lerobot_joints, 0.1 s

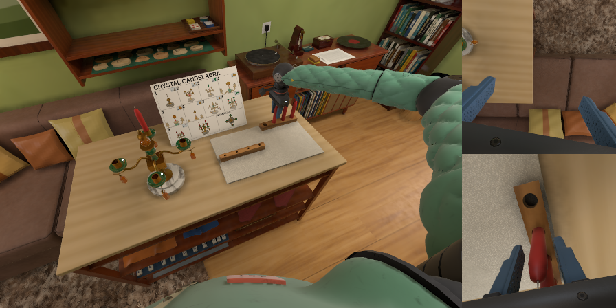R joints 79 49 -94 87 -98 79 -61, 855 -397 91, 0 0 -100, 99 17 0, 40. L joints 21 109 -9 110 114 -95 16, 539 597 556, 0 0 -100, 0 100 0, 110. Torso joints 748. Base. Head -9 50. Camera 137 -68 706, 63 -8 -78, -16 -99 -4
{"right_j1.pos": 79.4, "right_j2.pos": 49.4, "right_j3.pos": -94.1, "right_j4.pos": 86.8, "right_j5.pos": -98.1, "right_j6.pos": 78.7, "right_j7.pos": -61.0, "right_grip.pos": 36, "left_j1.pos": 21.2, "left_j2.pos": 109.5, "left_j3.pos": -8.9, "left_j4.pos": 109.5, "left_j5.pos": 113.6, "left_j6.pos": -95.1, "left_j7.pos": 15.8, "left_grip.pos": 100, "t1.pos": 748.2, "forward.pos": 0.0, "left.pos": 0.0, "turn_left.pos": 0.0, "pan.pos": -9.3, "tilt.pos": 50.1}

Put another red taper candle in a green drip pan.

{"right_j1.pos": 79.2, "right_j2.pos": 49.4, "right_j3.pos": -94.1, "right_j4.pos": 86.7, "right_j5.pos": -98.3, "right_j6.pos": 78.4, "right_j7.pos": -61.0, "right_grip.pos": 36, "left_j1.pos": 22.0, "left_j2.pos": 109.6, "left_j3.pos": -9.7, "left_j4.pos": 109.5, "left_j5.pos": 113.6, "left_j6.pos": -95.1, "left_j7.pos": 15.7, "left_grip.pos": 100, "t1.pos": 748.3, "forward.pos": 0.0, "left.pos": 0.0, "turn_left.pos": 0.0, "pan.pos": -9.3, "tilt.pos": 50.1}
